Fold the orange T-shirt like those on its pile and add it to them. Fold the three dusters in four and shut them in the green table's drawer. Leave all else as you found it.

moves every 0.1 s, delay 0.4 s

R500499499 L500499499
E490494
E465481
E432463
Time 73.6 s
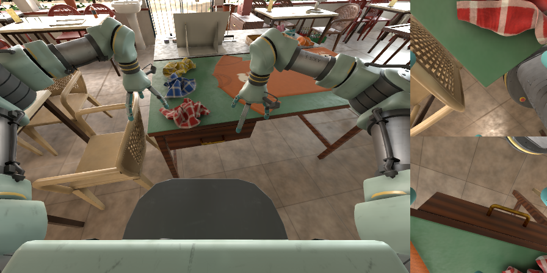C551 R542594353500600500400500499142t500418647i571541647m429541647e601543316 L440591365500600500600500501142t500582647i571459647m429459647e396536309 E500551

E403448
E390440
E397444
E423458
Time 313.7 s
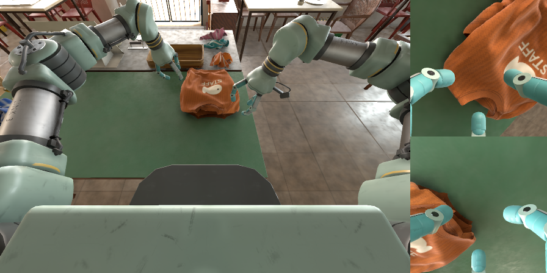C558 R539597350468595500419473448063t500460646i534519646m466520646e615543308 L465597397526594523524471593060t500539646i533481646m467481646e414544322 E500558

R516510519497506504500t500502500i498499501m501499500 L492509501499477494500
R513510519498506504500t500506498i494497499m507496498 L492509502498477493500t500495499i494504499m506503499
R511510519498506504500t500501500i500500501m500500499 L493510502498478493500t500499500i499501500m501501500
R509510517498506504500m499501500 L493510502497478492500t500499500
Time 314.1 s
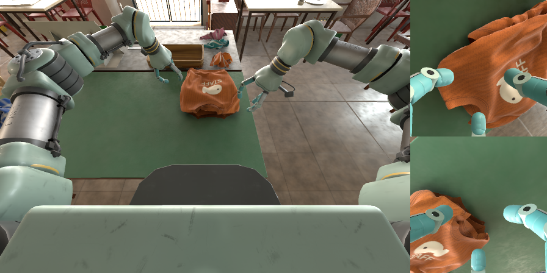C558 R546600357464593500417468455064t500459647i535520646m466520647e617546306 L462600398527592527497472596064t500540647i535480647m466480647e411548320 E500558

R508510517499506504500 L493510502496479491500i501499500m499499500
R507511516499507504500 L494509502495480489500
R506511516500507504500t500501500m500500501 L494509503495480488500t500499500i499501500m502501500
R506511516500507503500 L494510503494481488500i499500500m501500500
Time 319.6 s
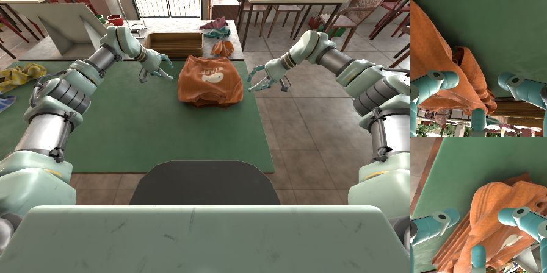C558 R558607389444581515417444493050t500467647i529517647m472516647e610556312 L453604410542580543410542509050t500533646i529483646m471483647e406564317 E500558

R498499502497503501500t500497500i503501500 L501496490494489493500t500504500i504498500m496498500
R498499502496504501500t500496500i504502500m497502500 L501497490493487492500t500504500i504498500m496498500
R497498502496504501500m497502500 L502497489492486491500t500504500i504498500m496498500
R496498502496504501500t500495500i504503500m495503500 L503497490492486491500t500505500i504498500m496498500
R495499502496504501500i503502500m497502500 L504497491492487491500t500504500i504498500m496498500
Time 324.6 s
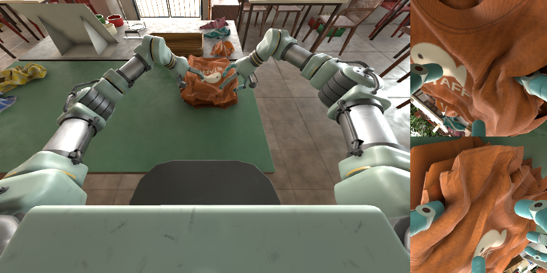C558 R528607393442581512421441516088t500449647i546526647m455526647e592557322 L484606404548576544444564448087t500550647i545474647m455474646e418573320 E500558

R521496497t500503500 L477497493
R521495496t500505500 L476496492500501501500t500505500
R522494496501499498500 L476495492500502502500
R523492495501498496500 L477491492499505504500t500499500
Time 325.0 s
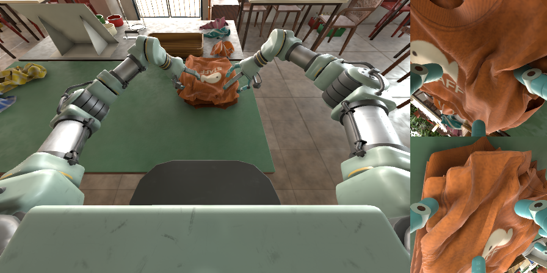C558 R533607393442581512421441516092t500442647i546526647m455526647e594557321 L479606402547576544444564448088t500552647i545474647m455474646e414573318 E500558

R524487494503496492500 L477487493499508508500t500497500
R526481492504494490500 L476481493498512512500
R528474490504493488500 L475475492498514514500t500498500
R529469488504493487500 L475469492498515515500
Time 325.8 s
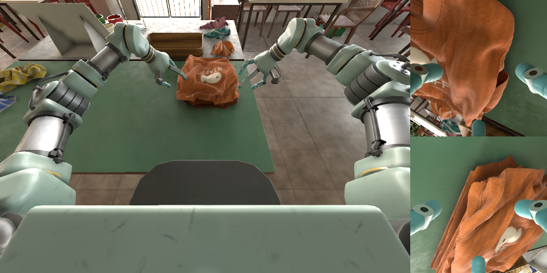C558 R549601390451587512414450508090t500446647i546526647m455526647e602551317 L464600398542584535429554456089t500554647i545474647m455474646e405565316 E500558

R512482493502497495500 L490482496
R506491496501498497500 L495491497499503503500
R501497498 L498496498
hold
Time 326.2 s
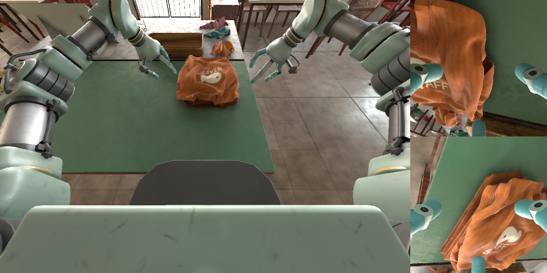C558 R559589387463592513407462499090t500446647i546526647m455526647e607541314 L455589395533590528415541466089t500553647i545474647m455474646e404552317 E500558

hold
hold
R498498496501497499500t500502500i497498500m503498500 L501499495502503501500t500499500
R496499494503494498500t500508500i490494499m510494499 L502499492503507503500t500497500i498501500m502501500
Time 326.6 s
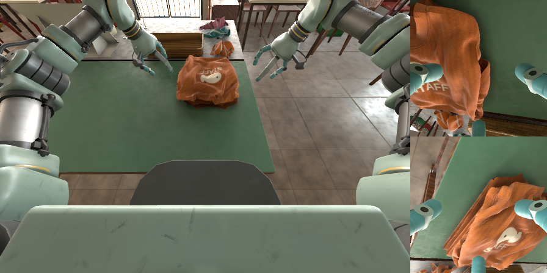C558 R561586386466593514406466497090t500446647i546526647m455526647e609537312 L454586395530592525413537469089t500553647i545474647m455474646e405547317 E500558

R493499490505489496500t500502500i496498500m504498500 L504499487504513505500t500494500i492504500m508504500
R491499488507486494500t500511499i487492498m514492498 L506499483505517507500t500497500i497502500m503501500
R489499486508484493500t500499500i503502500m497502500 L507499481506520508500t500494499i492505499m508505499
R489500486508483493500t500501500i502501500m497502500 L507500480507521509500t500499500i500501500m500501500
R489501486508482493500 L507500481507521509500t500499500i501500500m499500500
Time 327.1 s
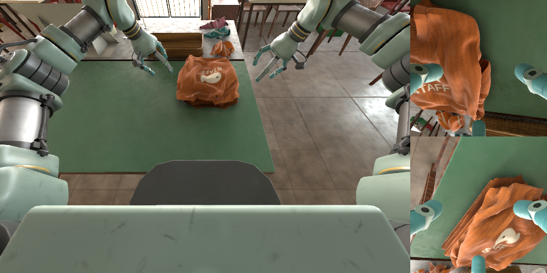C558 R561586385466593514406467494083t500449647i543525647m457524647e609537312 L454586394530592526411537472088t500553647i545474647m455474646e404547317 E500558

R489501487509482493500t500501500i501500500m499501500 L507501481507521509500t500499500i500500501m500500501
R489501487509482493500 L507502482507521508500i500499500m500500501
R489501488509482492500t500503500i498499500m502498500 L507502482507521508500t500497500i498501500m502501500
R489502488508482492500t500506499i492496499m508495499 L507502482507521508500t500494500i492504499m508504499
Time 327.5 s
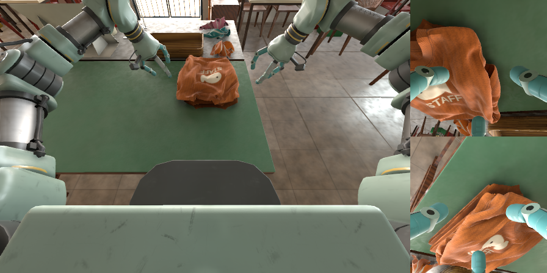C558 R558586382470594516406474476075t500453647i539522646m462522646e611536311 L456586389527593526405530493074t500547646i538478646m461478646e401547316 E500558

R489502488508482492500t500503500i497499500m503498500 L507502483507521509500t500497500i498501500m503501500
R489503488508482493500t500507499i492496499m508496499 L506502484507521509500t500494499i492504499m508504499
R490503489509482493500t500511498i487493497m513493497 L506503485507521509500t500490499i489507498m511507498
R490503490509482493500t500502500i497498500m503499500 L506503486506521509500t500498500i497502500m502502500
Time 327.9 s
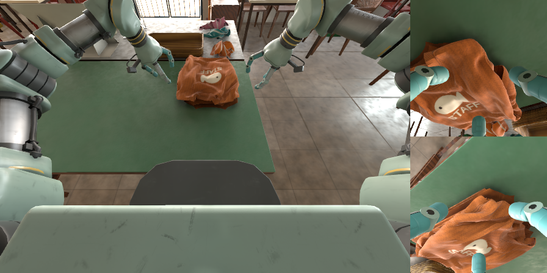C558 R554587378474595520412485455076t500454647i540523646m460523646e612536310 L458587383524593527404520518075t500546646i539477647m460478647e399546314 E500558

R490503490509482493500t500499501i502501501m498501501 L507503486506521509500i502499501m498499501
R490504491508482493500i506503502m494503502 L507504487506521509500t500503501i506497501m494497501
R490504491508482493500t500500501i503501501m497501501 L507504488507521508500t500500501i502499501m498498501
R491504492508482493500 L506504489507521508500
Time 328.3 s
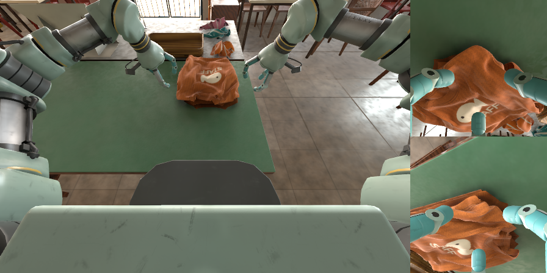C558 R551588375478595524422498437057t500462646i531518645m469518645e613535309 L460588378522593529409508542058t500539646i531482646m469482646e397545313 E500558

R491504493508482492500i499500500m501500500 L506504489507521509500
R491504493508483492500t500501500i499500500 L506504490507521509500t500496499i495503499m506503499
R491505493507484492500 L506505490507521510500t500499500i499501500m501501500
R491506494507484492500t500505499i495497499m505497499 L506506491507520510500t500499500
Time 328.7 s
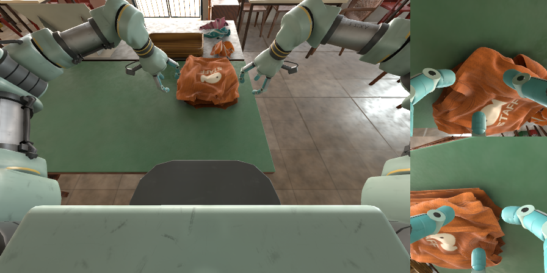C558 R548590372480594529437510423060t500461647i533519646m467519646e613535309 L463590374519593531422496562061t500539647i533481646m467481646e397544313 E500558

R491507494506484491500t500502500i499499500m501499500 L506507491507520511500i499500500m500501500
R491508494506484491500t500505499i494497499m506496499 L506508491507520510500t500499500i500499500m500501500
R491509494506484491500t500500501i500500501m500500501 L506509492507520510500i499500500m501501500
R491510494507484491500t500499500e494498504 L506510492507520510500t500498500m501500500
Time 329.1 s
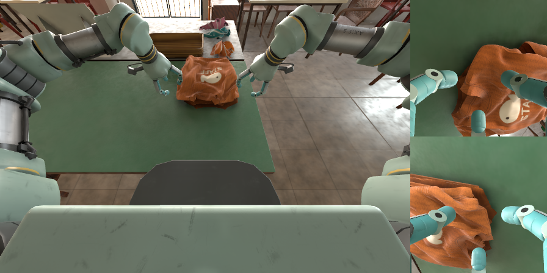C558 R545592370482593533454522414058t500463647i532519646m468519646e613534309 L465592372517593533440483578054t500536646i530483646m470482646e396543312 E500558

R492511495507484491500t500499501 L506511493507520511500t500499500
R492511495507484491500 L506512493507520511500t500495499i495503499m506503499
R492512496506484492500t500501500i499499500m501500500 L506512493507520510500t500499500i499501500m501500500
R492513496506484492500 L506512494507520510500t500496499i495503499m505503499
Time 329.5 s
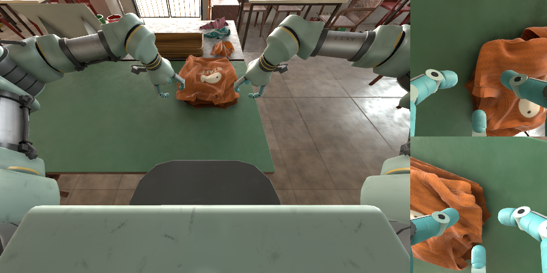C558 R543595369485592537473532409049t500467646i528517646m472516646e611534310 L466594369514592537462471588055t500536647i530482647m469483647e397542313 E500558

R492513496506484492500m501499500 L505512494507520510500t500500501i501500500m499499500
R493511497505486493500t500501500 L505511496506517509500
R495509497504489494500 L503509497504514507500
L502505498t500501500
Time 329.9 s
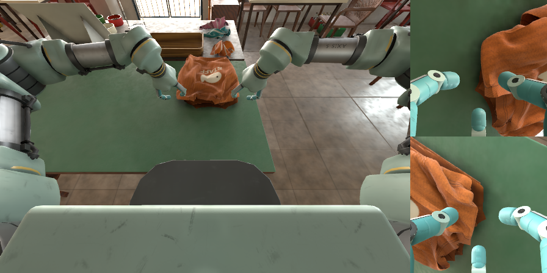C558 R540598368487590541494541409052t500466647i530517647m471517647e609533311 L468598368512590541486460591048t500533646i528484646m473484646e398542313 E500558

L501502498501504502500
hold
hold
hold
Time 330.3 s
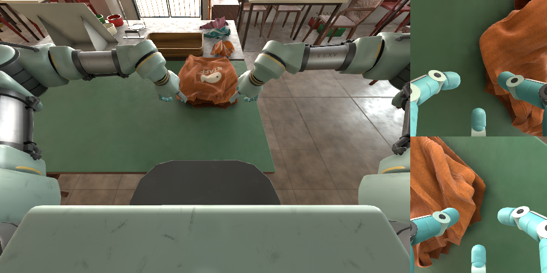C558 R538602367487589545512546412050t500467647i529516647m471516647e608534313 L470602366512589545509454588049t500533647i528484646m472484646e398542314 E500558

hold
hold
R500499500
L500499500
hold
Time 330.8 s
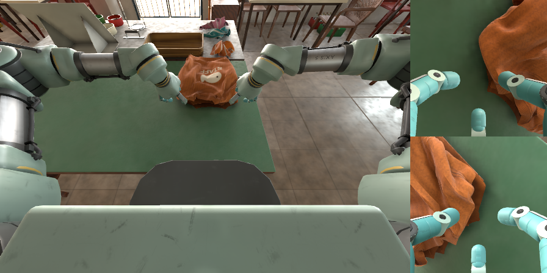C558 R538603367487588545515547413050t500467647i529516647m472516647e608534313 L470603366512588545513454588050t500533647i528484646m472483646e398543314 E500558

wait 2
R498500502501499499500t500499500 L499501504501503500500
R496503506501497499500t500498500i501501500m499501500 L498503510501506501500t500501500i501499501m498499501
R494507510502495499500 L497507517502510501500e500505500
R492509513502494498500t500498500i502501500m498501500 L497510522503513501500t500502499i502499500m498499500
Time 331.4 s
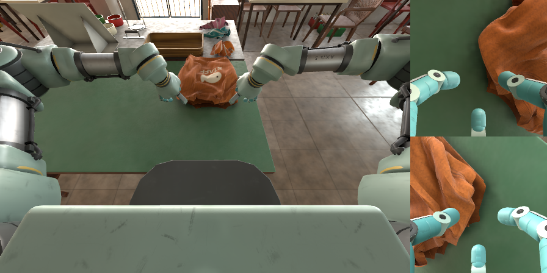C558 R538603367487588545515547413050t500467647i529516647m472516647e608534313 L470603367512588545513454588050t500533647i528484646m472483646e399543314 E500558

R492511513503493498500 L497512523503516501500t500501500
R492511512503493498500m498501500 L497513521503516502500t500502500i502499500
R494511509503493498500 L498513516503516502500t500501500m499500500
R496511507502494499500 L499513512503513501500
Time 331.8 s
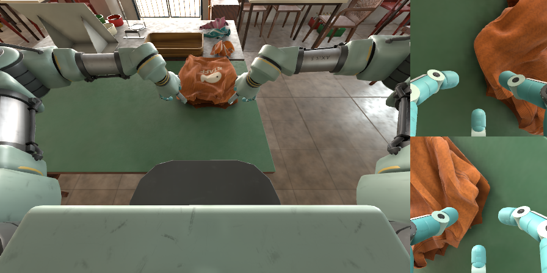C558 R536605370487588546518547414052t500465647i529517647m471517647e606535314 L470604370514588545519453586052t500534647i529483647m470483647e398543314 E500558

R498510505 L500512508502509501500
R499511503501498500500e495506504 L500512505
R499510502e495507504 L501511503
R500510501e496505503 L501511502
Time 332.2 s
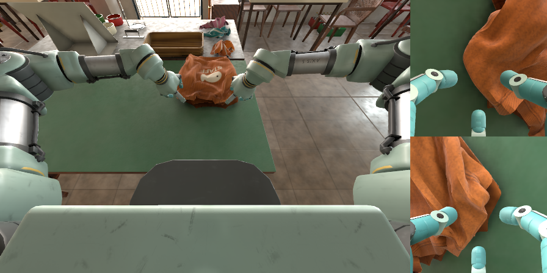C558 R534608374485587547527550417055t500464647i530518647m469518647e604538316 L469609378521587545537450579055t500536647i531482647m469482646e398547314 E500558

R500509500e498507502 L501510501
R500507500 L501507500
hold
hold
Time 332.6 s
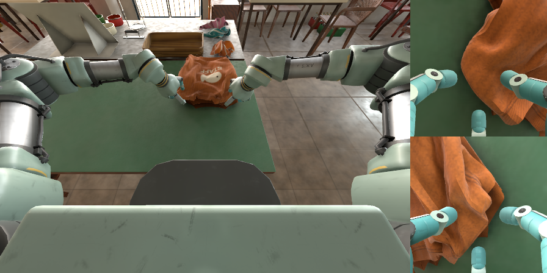C558 R533612375484587548528550418055t500464647i531518647m469518647e603540317 L469613379523587544540450577055t500536646i531482647m469482647e398549314 E500558

hold
hold
Rt500503499i496498499m504498499 L501499500t500498499i496502499m503502499
R500498500t500509498i490494497m510494497 Lt500491498i488507497m512507497
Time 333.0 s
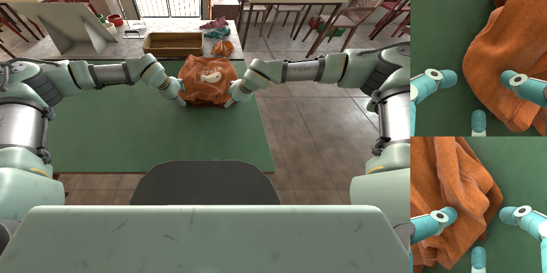C558 R533615375484587547528550418055t500464647i531518647m469518647e602542317 L470616380523587544540450577055t500536646i531482647m469482647e399551314 E500558

R500498501t500504499i496498499m504498499 L502499501t500499500i497501500m502501500
R499498502t500512497i486492495m514492495 L502499501t500490498i488507496m512507496
Rt500501501i501500501m500500501 L502498501t500500501i501499501m499499501
R499499501t500507498i491495497m509495497 L501498501t500496500i494503499m505503499
R500499501t500517493i480489490m520488490 L501498501t500488496i485509494m515508494
R500499501t500528486i467481478m532481478 L501499501t500497501i499501502m501500502
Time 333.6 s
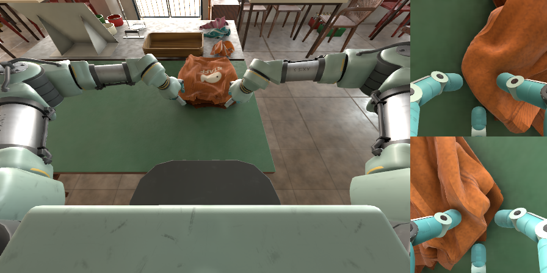C558 R533615376484587548528550418041t500470646i524514645m475514645e602542317 L470616380523587544540450577041t500531645i524486645m476486645e399551314 E500558

R499498501t500524487i472484480m528484480 L501499501t500499502m498499503
Rt500514494i482490488m518491489 L501499501t500498500i497502500m502502500
R499498501t500511496i486492492m514493493 Lt500482492i478513487m519512489
Rt500510497i488493494m512495495 L502500501t500473485i467519475m529518478
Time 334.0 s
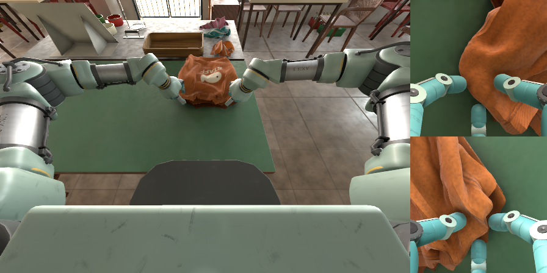C558 R533615377484587548528550418021t500479643i515509642m485509642e602542317 L470616381523587544540450577029t500525645i518489644m481489644e400551315 E500558

Rt500510497i490494497m510496497 L501499500t500481491i477513484m522513485
Rt500508499i493496500m507498500 Lt500492497i487506493m513506493
R500499499t500507498i495497500m505499500 Lt500494499i490504496m510504496
Rt500504498i499499501m501501501
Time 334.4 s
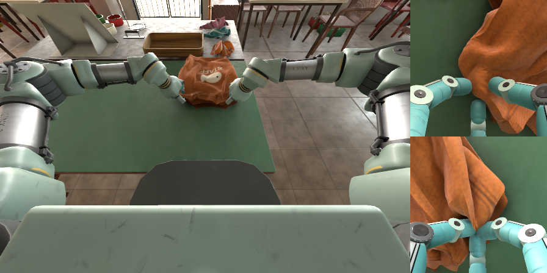C558 R533615377484586548528550418000t500489642i505503639m494502639e601542318 L471616381523587544540450577013t500518644i511494643m489493642e401551315 E500558

Rt500497500i506503502m495505502 L500500500t500496499i493503497m507503497
R500500500t500492502i511506504m490507504 Lt500498500i496501499m504501499
Rt500491502i511506503m490507504 Lt500500501i498500501m502499501
Rm492505503 Lt500502501i501499501m500498501
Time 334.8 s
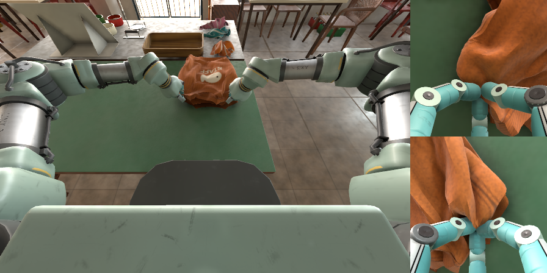C558 R533615378484586548528550418000t500489645i505503643m494502642e601542318 L471616382523587545540450577002t500512642i507498641m493497641e401551315 E500558

Rt500498500m492506503 Lt500502501i502498502m500498501
Ri501500500m492506503 Lt500502501i502498502m499498501
Rm495504503 Li503498502m498498501
Rt500508497i490494496m506497498 L501500500t500501501i504497503m497498502
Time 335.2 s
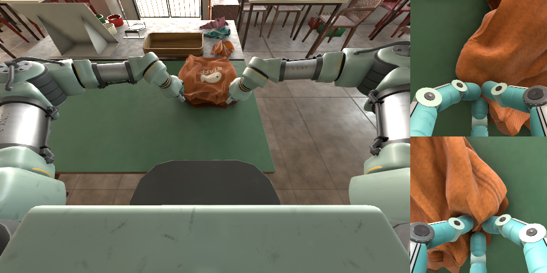C558 R533615378484586548528550418014t500483646i513508646m489506644e601542318 L471616382523587545540450577003t500513644i506497642m492497643e401551316 E500558

R499500499t500516493i480489489m517491491 Lt500502501i506496503m495497502
Rt500522488i473484481m525486483 Lt500502502i507495504m494496503
R500499500t500515492i482490487m518490487 Li508495504
Ri486490490m515490489 Lt500499501i505497503m497498503
Rt500515492i484489488m517489487 Lt500493497i493504497m506503498
